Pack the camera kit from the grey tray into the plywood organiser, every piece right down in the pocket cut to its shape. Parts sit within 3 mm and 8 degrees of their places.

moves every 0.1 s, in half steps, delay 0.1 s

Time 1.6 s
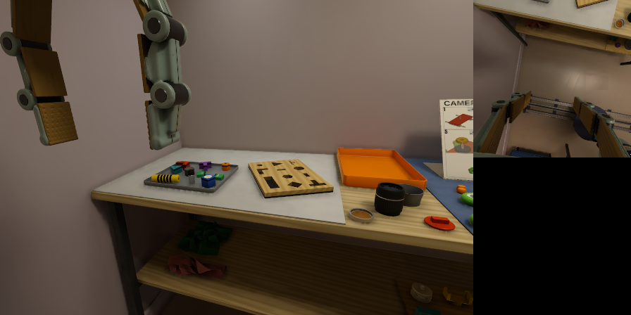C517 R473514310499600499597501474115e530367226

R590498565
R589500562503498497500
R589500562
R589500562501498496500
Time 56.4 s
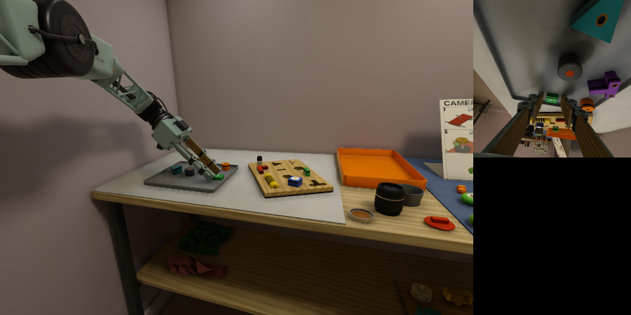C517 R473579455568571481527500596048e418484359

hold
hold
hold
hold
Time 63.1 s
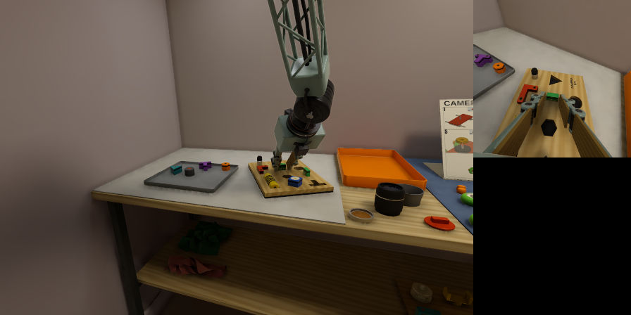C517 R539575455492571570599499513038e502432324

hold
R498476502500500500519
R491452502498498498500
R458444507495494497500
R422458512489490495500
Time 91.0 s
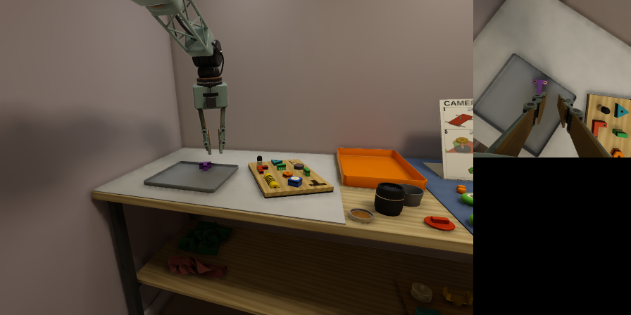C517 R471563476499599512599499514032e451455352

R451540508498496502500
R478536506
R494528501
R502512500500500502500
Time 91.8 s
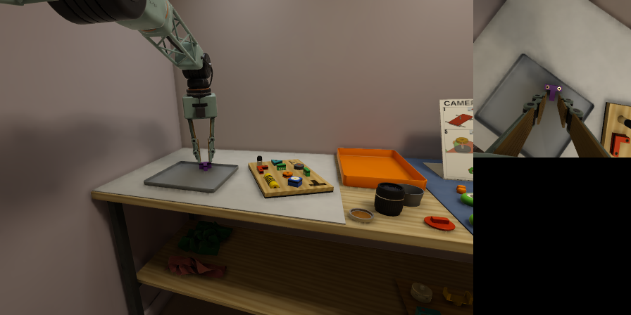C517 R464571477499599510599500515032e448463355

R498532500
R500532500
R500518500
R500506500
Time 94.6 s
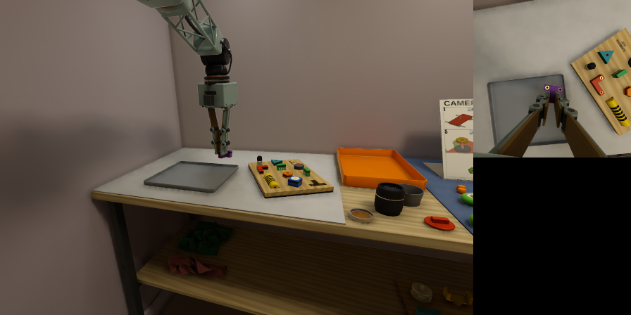C517 R485561467499600505578504438014e459454350

R543500481496536499500
R544500479496536499500
R544498479498536500500
R544500479496536501500
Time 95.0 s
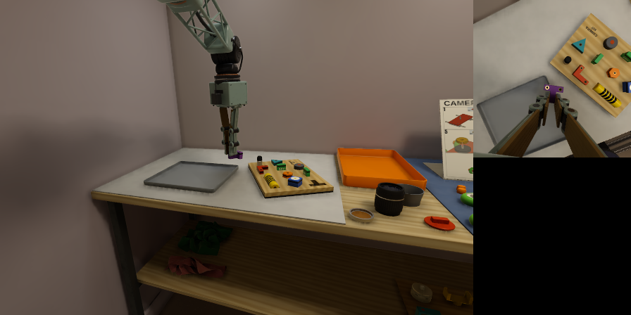C517 R494561463500600503557503418014e464452348

R544500479496536501500
R544500479496536499500
R544500479498536500500
R543500481498536500500
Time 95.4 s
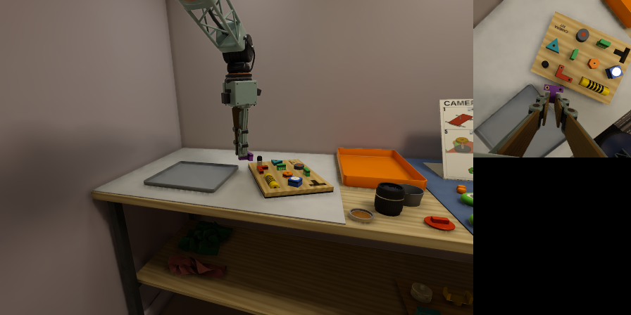C517 R504561458500600501532501405014e470452347

R544498479496538499500
R544498479496538499500
R543500481497536497500
R543500481498536498500
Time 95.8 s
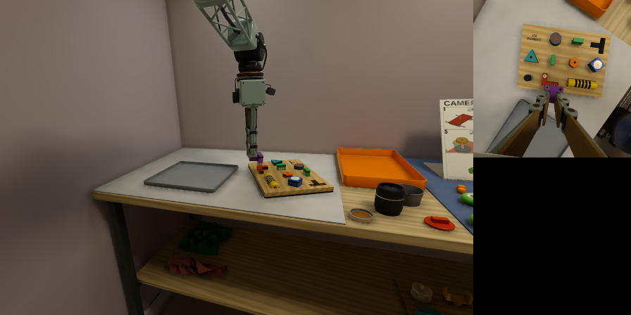C517 R513561454500600499504499400014e475453345

R544500479498536500500
R544500479498536500500
R543500481496536499500
R544500479497538497500
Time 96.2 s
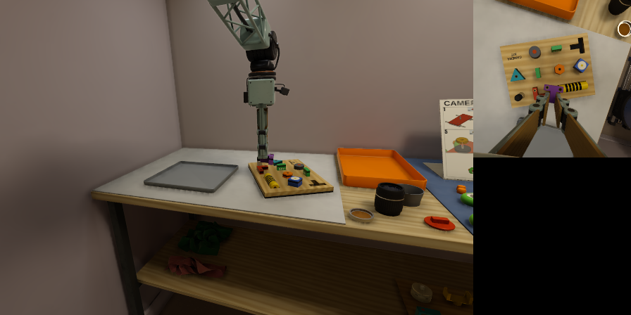C517 R522561450500600498479498402014e479452344

R544500479497538497500
R543500481497536497500
R543500481497536497500
R544502479498536498500
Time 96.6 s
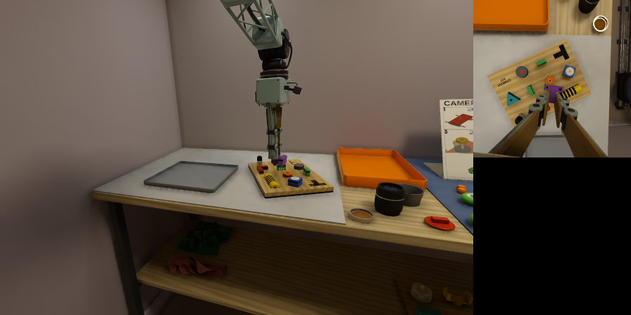C517 R532561444500600495449496414014e486456342

R544500479498536498500
R543500481499536496500
R544502479497536495500
R544502479497536497500
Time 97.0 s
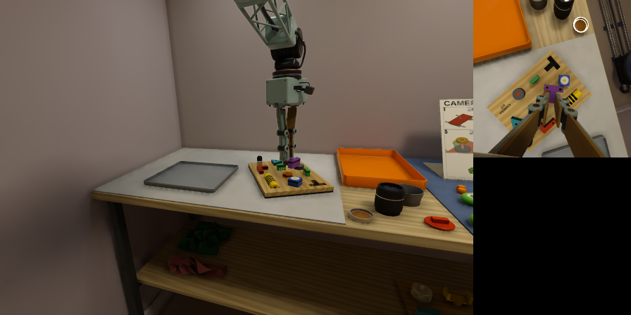C517 R541561440501600494429497429014e490456340

R543504481497536497500
R543508481497538495500
R544508479497538495500
R541510480499536496500
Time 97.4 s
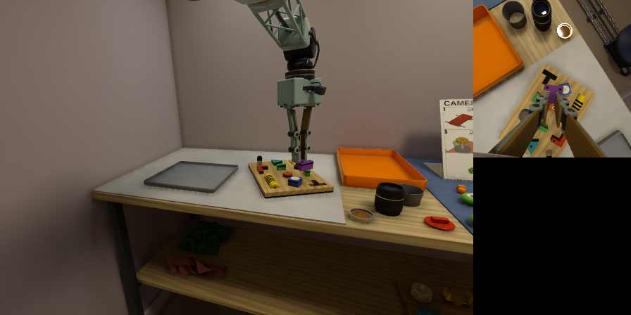C517 R552563435501600492410497456014e497462338

R539516482499534496500
R536522483497534495500
R527526488497530495500
R516526493498524498500
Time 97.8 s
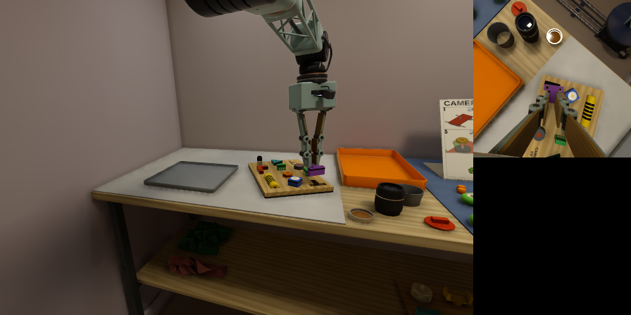C517 R559567431501599490402499480014e501469337

R505524497500514498500
R502526500500506498500
R500512500
R500504502
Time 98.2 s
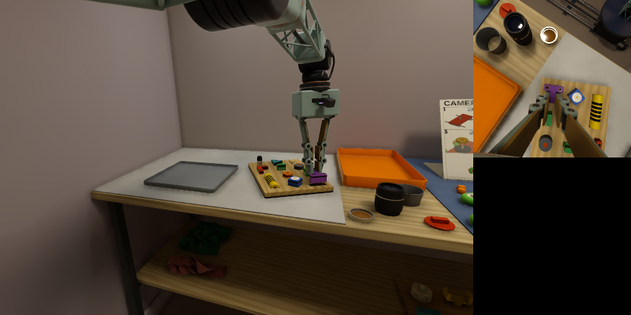C517 R560572431502599490401500487014e502471337

hold
hold
hold
R500504500
R500508500
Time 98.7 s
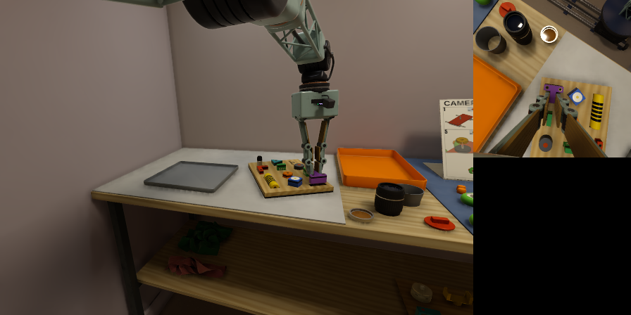C517 R560572431502600490401501487014e501471337

R500512500
R498512500
R500510500
R500510500
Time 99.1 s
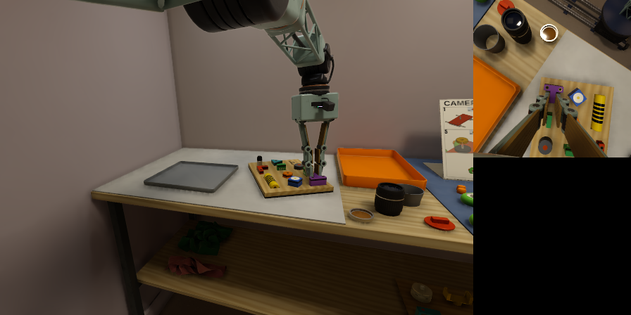C517 R560574431502599490401500487014e501472338

R500512500
R500512500
R500508500
hold
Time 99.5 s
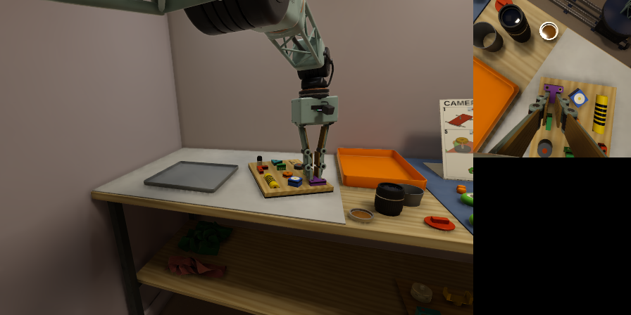C517 R560577431502599490401500487014e502473338

hold
R500500500500500500510
R500500500500500502507
hold
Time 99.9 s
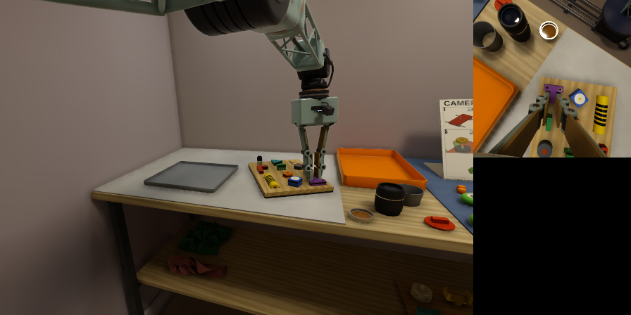C517 R560576431501599490401500487015e502474338

R500502500500500500500
hold
hold
hold
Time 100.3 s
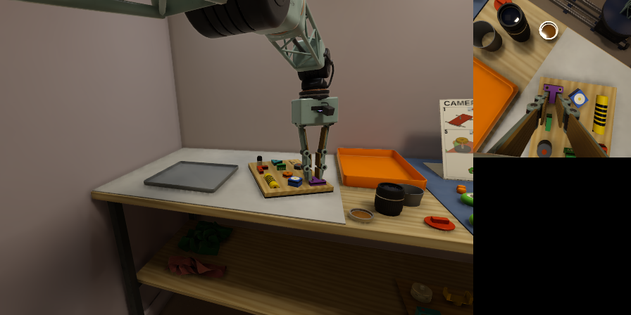C517 R560577431501599490401500487021e502474338

hold
R500478500
R500450500
R499420496
R496408491500500500540
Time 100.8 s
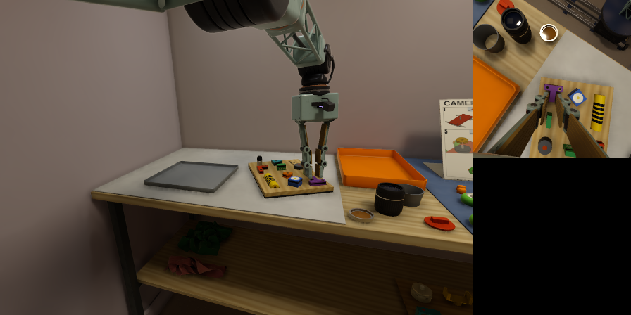C517 R560570431501600490401500487021e501467337

R488408479500500500540
R484416472500500500540
R478444460498500502540
R473474453498500502540
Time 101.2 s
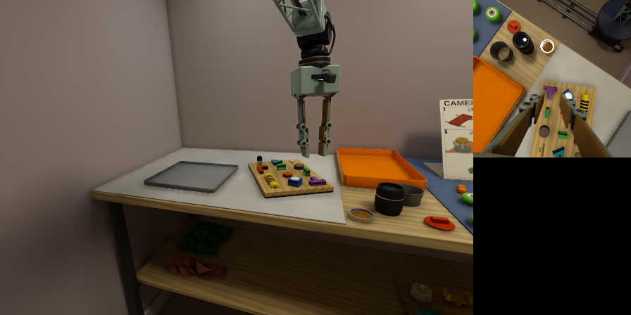C517 R557551426502600491401501487057e498443332

R476494458498500502540
R482496469500500502532
R491500486
hold
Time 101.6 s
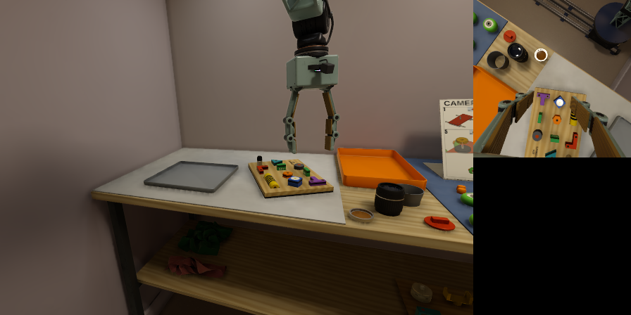C517 R553549419502600491401501487107e496431328

R500500500
R500502500498500500500
R500500500
hold
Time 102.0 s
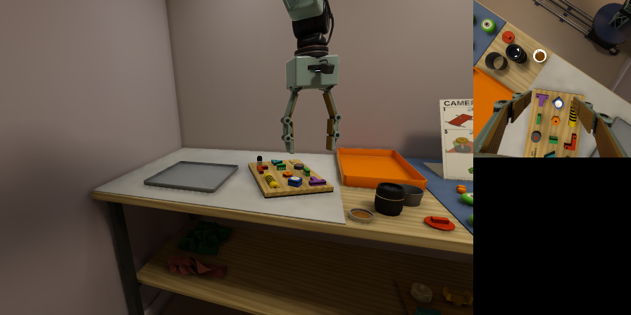C517 R552549418502600490401500487110e496431327

hold
hold
hold
hold
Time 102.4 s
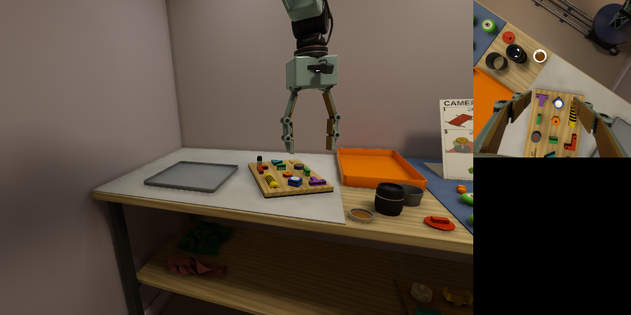C517 R552549418502600490401500487110e496431328

hold
hold
hold
hold
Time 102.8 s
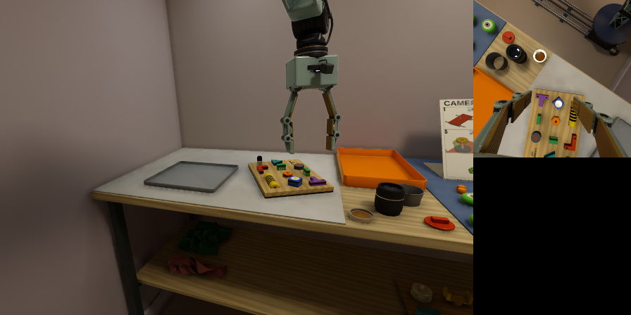C517 R552549418502600490401500487110e496431328

done
